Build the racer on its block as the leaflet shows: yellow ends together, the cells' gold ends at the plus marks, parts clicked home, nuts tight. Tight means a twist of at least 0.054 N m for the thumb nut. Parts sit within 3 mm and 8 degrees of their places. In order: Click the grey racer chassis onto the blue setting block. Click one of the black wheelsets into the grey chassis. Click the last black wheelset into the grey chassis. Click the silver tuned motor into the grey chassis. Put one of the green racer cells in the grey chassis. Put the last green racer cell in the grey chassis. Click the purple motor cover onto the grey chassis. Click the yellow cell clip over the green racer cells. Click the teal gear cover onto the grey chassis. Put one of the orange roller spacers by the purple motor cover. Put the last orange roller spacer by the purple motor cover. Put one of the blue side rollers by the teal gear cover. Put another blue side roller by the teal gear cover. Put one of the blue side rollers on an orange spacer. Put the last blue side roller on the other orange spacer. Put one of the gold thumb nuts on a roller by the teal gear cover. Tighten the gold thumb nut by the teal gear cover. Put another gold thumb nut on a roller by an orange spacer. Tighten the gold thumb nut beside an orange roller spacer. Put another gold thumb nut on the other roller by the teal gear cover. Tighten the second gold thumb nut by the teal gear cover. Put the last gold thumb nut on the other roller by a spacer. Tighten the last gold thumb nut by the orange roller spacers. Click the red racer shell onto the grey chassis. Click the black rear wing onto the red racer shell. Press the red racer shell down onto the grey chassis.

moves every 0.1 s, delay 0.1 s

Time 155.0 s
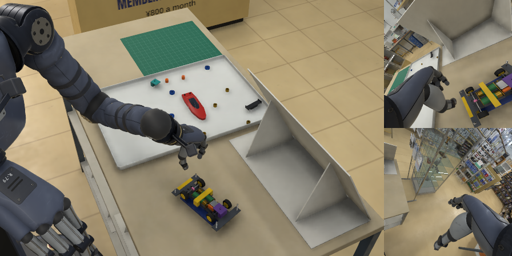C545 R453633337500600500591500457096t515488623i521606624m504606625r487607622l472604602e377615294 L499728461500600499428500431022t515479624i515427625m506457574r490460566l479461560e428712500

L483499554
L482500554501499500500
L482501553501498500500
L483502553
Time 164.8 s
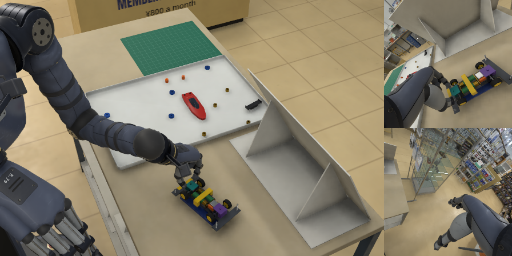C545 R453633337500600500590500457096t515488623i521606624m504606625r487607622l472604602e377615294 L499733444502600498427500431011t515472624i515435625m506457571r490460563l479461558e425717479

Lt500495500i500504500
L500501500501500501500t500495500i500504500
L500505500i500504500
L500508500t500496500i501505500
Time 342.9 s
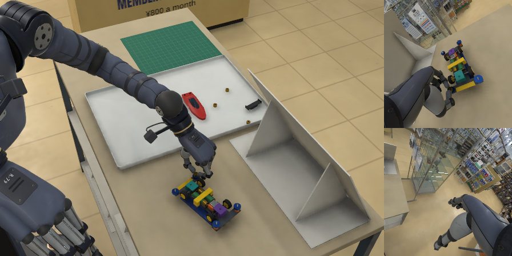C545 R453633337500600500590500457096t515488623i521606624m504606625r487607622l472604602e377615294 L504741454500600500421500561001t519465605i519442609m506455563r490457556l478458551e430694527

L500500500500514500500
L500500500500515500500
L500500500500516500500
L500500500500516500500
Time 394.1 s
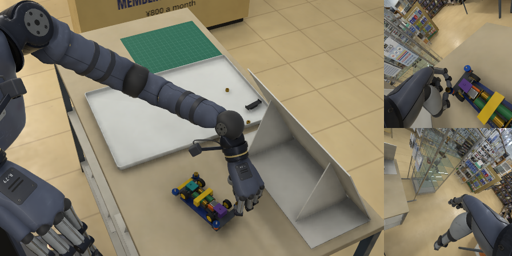C545 R453633337500600500590500457096t515488623i521606624m504606625r487607622l472604602e377615294 L531739425500600500460500591000t508465607i528443608m506456573r490458564l478460559e461693497

Lt508503500i493495500
Lt511503500i491496500
Lt508501500i493499500
Lt504497499i497504499
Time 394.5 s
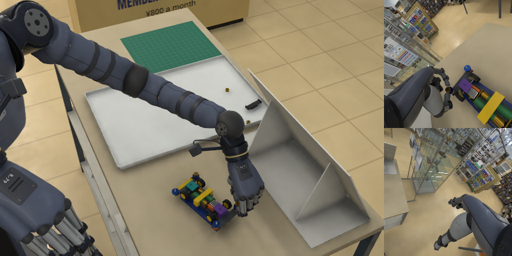C545 R453633337500600500590500457096t515488623i521606624m504606625r487607622l472604602e377615294 L531739425500600500460500591006t517468606i520438607m506456573r490458564l478460559e461693497

Lt501493498i500509498
Lt500491497i501511497
Lt499493498
Lt499493498i502508497
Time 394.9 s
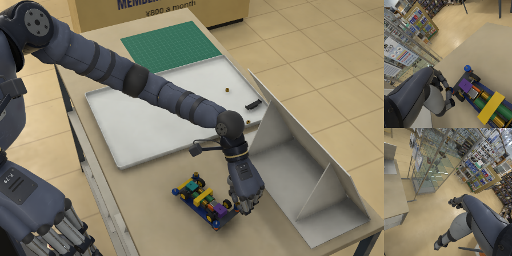C545 R453633337500600500590500457096t515488623i521606624m504606625r487607622l472604602e377614294 L531739425500600500460500591001t518466606i518442607m506456572r490458564l478460559e461693497

Lt498493497
Lt498492497
Li502508496
Lt498491497i502509496
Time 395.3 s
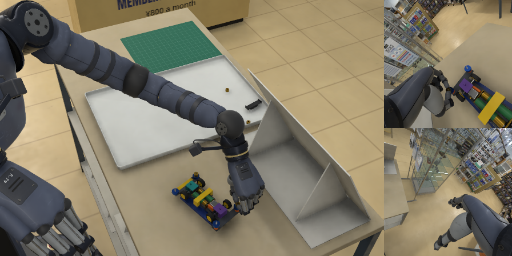C545 R453633337500600500590500457096t515488623i521606624m504606625r487607622l472604602e377615294 L531739425500600500460500591001t516465607i520442608m506456573r490458564l478460559e461693497

Li502509496
Lt499490497
Li499509495
Lt498500500i502501500
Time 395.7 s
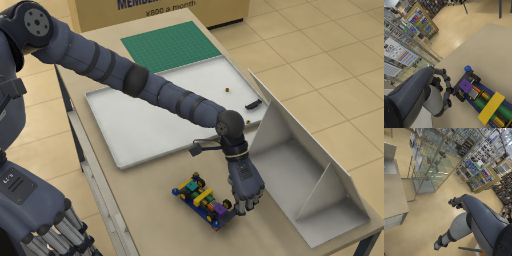C545 R453633337500600500590500457096t515488623i521606624m504606625r487607622l472604602e377615294 L531739425500600500460500591000t511463607i525444608m506456573r490458564l478460559e461693497

Lt497503500i503498500
Li502497500
Lt501503500i500496500
Lt506503500i495495500
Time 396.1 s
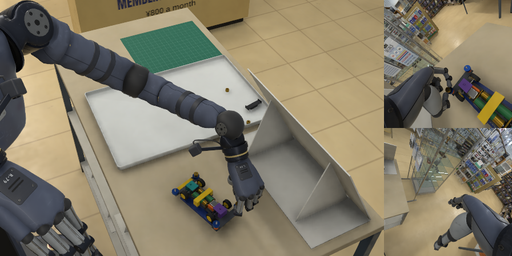C545 R453633337500600500590500457096t515488623i521606624m504606625r487607622l472604602e377615294 L531739425500600500460500591001t508465607i528443608m506456573r490458564l478460559e461693497

Lt510503500i491496500
Lt509502500i491497500
Lt505499499i495502499
Lt502495498i499507498
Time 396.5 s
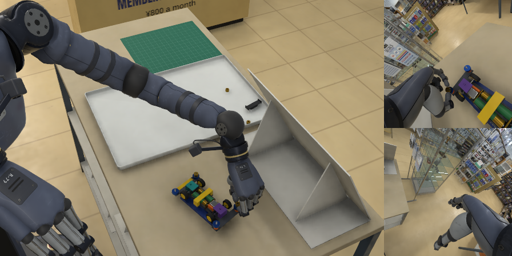C545 R453633337500600500590500457096t515488623i521606624m504606625r487607622l472604602e377615294 L531739425500600500460500591006t518468607i519438608m506456573r490458564l478460559e461693497

Lt501491497i502511497
Lt499492498i502509497
hold
Lt498492497i501508496
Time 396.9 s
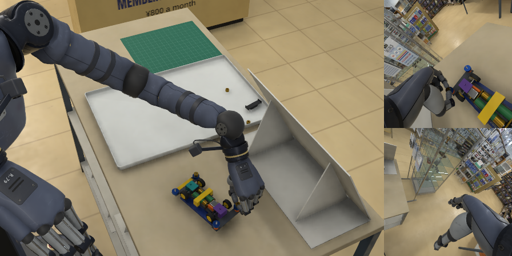C545 R453633337500600500590500457096t515488623i521606624m504606625r487607622l472604602e377614294 L531739425500600500460500591001t518466607i519443608m506456573r490458564l478460559e461693497

Li501508496
Lt499492496i502508496
Lt498491496
Li502509496
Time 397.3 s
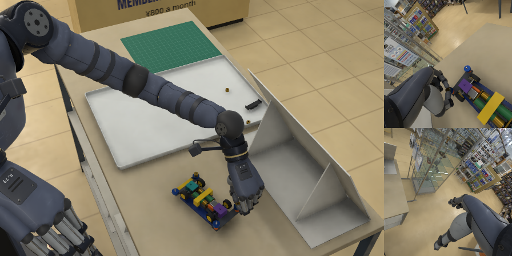C545 R453633337500600500590500457096t515488623i521606624m504606625r487607622l472604602e377615294 L531739425500600500460500591000t515465607i521443608m506456573r490458564l478460559e461693497

Lt499491496
Lt500490496i500509496
Lt497499500i502502500
Lt496501500i503499500
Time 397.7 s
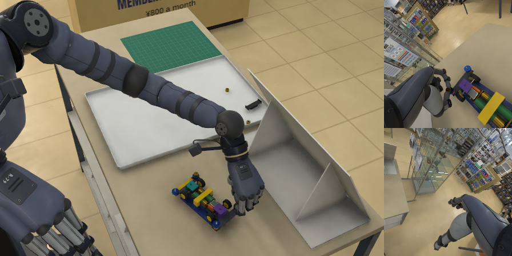C545 R453633337500600500590500457096t515488623i521606624m504606625r487607622l472604602e377615294 L531739425500600500460500591000t511464607i525445608m506456573r490458564l478460559e461693497

Lt496502500i503497500
Lt499503499i502496499
Lt504503499i497496499
Lt508503500i492496500
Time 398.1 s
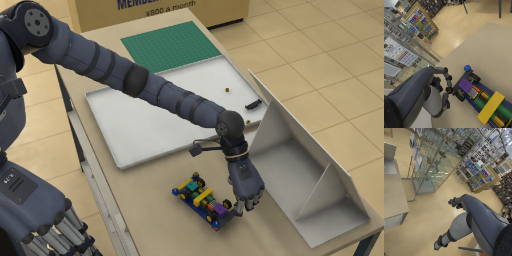C545 R453633337500600500590500457096t515488623i521606624m504606625r487607622l472604602e377615294 L531739425500600500460500591002t508466606i528442607m506456573r490458564l478460559e461693497

Lt510502500i491497500
Lt507500500i494500500
Lt504497499i498505499
Lt501493498i500509498
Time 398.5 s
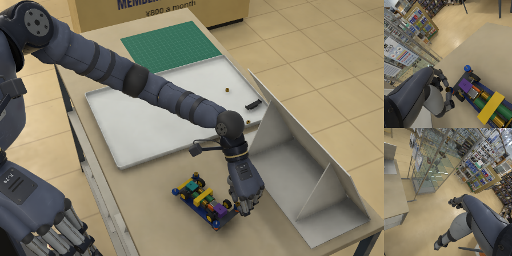C545 R453633337500600500590500457096t515488623i521606624m504606625r487607622l472604602e377615294 L531739425500600500460500591005t519468606i519439607m506456573r490458564l478460559e461693497

Lt500491497i501510497
Lt498493498
Lt498493497
Lt498492497i502508496
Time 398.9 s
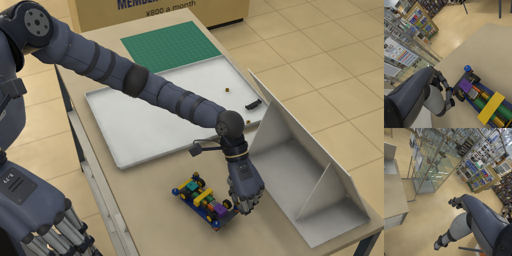C545 R453633337500600500590500457096t515488623i521606624m504606625r487607622l472604602e377614294 L531739425500600500460500591001t518465606i518443608m506456572r490458564l478460559e461693497

Lt498492497
Lt498492497i503508496
Lt498491496i503509496
Lt498491496
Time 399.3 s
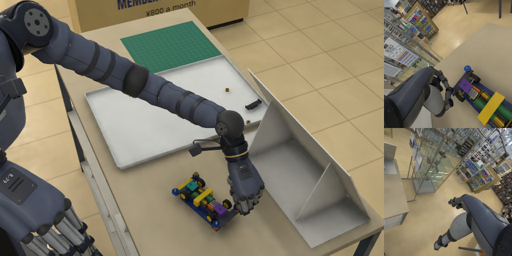C545 R453633337500600500590500457096t515488623i521606624m504606625r487607622l472604602e377615294 L531739425500600500459500591000t515465607i521443608m506456573r490458564l478460559e461693497

Lt499490497i500509496
hold
Lt497500500i502500500
Lt496503500i502497500
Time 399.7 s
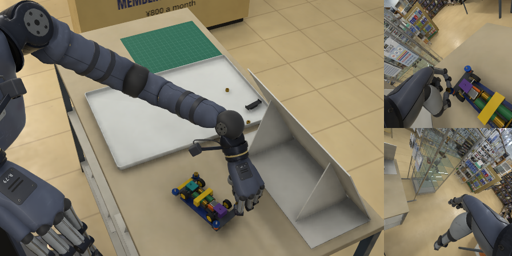C545 R453633337500600500590500457096t515488623i521606624m504606625r487607622l472604602e377615294 L531739425500600500460500591000t510463607i526445608m506456573r490458564l478460559e461693497

Lt497503500
Lt502503500i499495500
Lt507503500i494495500
Lt511503500i491496500
